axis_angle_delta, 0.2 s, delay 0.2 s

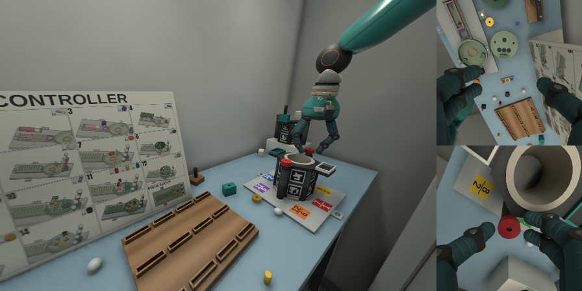R 260 -559 131, 2 1 -100, 89 46 2, 32, tips 0 -25 145, 12 24 147, -12 24 147. L 478 165 293, 0 0 -100, 87 -50 0, 62, tips 0 40 145, 12 -39 146, -12 -39 146. Base. Head -46 20. Camera 173 -67 290, 65 -67 -34, -72 -70 0

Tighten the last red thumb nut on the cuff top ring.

right position: 0.0 0.0 0.0; rotation: -0.02 0.00 1.00 51.6; gripper: 3.2; thumb: 0.0 -0.1 0.0; index: 0.0 0.0 0.0; middle: 0.0 0.0 0.0
left position: 0.0 0.0 0.0; gripper: 6.3; thumb: 0.0 0.1 0.0; index: 0.0 0.0 0.0; middle: 0.0 0.0 0.0
